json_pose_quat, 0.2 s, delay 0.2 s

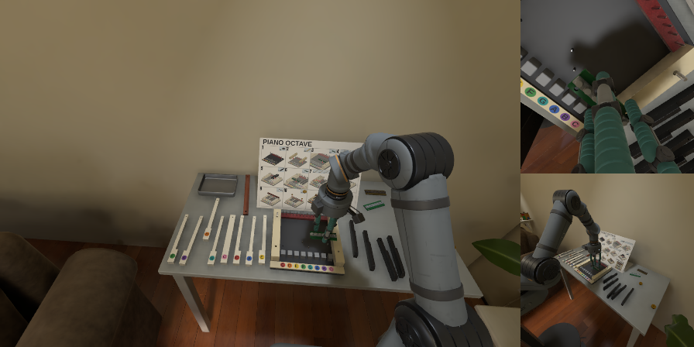R 526 -8 91, -1 0 -100, 100 -1 -1, 43. Base. Camera 23 176 800, 74 6 -67, 8 -100 0
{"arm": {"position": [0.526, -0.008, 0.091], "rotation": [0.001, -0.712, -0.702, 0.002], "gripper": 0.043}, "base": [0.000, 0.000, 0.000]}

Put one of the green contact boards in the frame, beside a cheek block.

{"arm": {"position": [0.521, 0.000, 0.060], "rotation": [0.004, -0.710, -0.704, -0.001], "gripper": 0.035}}
